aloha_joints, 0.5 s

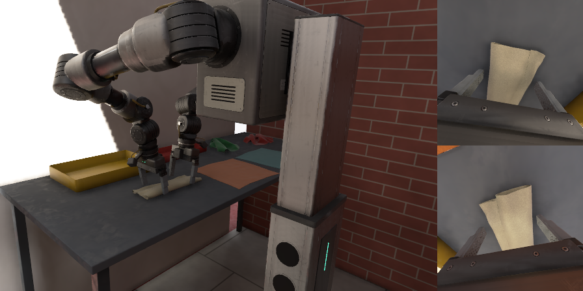R joints 77 14 -116 98 -52 -15 80, 435 -68 24, 0 17 -99, -100 0 0, 108. L joints 75 14 -114 98 -54 -16 79, 435 66 23, 0 -18 -98, 100 0 0, 108. Torso joints 805. Base. Camera -392 718 448, 62 -75 -25, -76 -64 4
[1.314, 0.253, -1.982, 1.704, -0.947, -0.277, 1.378, 0.98, 1.345, 0.241, -2.031, 1.714, -0.913, -0.265, 1.405, 0.98, 0.805, 0.000, 0.000, 0.000]

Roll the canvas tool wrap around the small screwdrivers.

[1.331, 0.258, -1.968, 1.781, -0.981, -0.302, 1.443, 0.62, 1.359, 0.252, -2.016, 1.787, -0.937, -0.291, 1.458, 0.62, 0.805, 0.000, 0.000, 0.000]
